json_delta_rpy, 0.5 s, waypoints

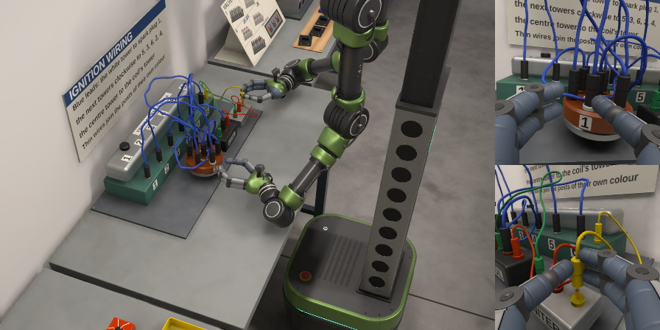R 489 -73 83, 76 65 2, 65 -76 6, 5, tips 0 -12 145, 12 10 147, -12 11 147. L 395 317 96, 98 -10 16, -10 -99 0, 28, tips 0 23 146, 12 -22 147, -12 -22 147. Base. Camera -205 1598 1420, 28 -68 -68, -93 -38 0

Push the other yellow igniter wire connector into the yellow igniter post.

{"right": {"position": {"x": 0.6, "y": -0.3, "z": -4.6}, "rotation": {"roll": -0.1, "pitch": 0.1, "yaw": 0.0}, "grip": 0.00, "thumb": {"thumb_x": 0.0, "thumb_y": 4.9, "thumb_z": -1.9}, "index": {"index_x": 0.0, "index_y": -4.1, "index_z": -2.0}, "middle": {"middle_x": 0.0, "middle_y": -5.4, "middle_z": -2.0}}, "left": {"position": {"x": -0.2, "y": 0.0, "z": 0.1}, "rotation": {"roll": 0.0, "pitch": -0.1, "yaw": 0.0}, "thumb": {"thumb_x": 0.0, "thumb_y": -0.1, "thumb_z": 0.0}, "index": {"index_x": 0.0, "index_y": 0.6, "index_z": -0.1}}}
